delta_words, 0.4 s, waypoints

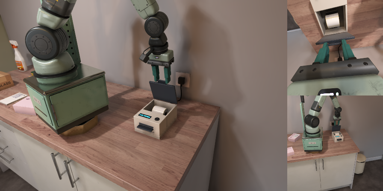R 62 313 758, 9 99 14, -85 0 53, 40. Camera 513, -2 46 89, 100 5 0

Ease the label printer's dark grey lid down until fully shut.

R left 31 down 34 near 51 tipaway 10 tipright 6 close 5
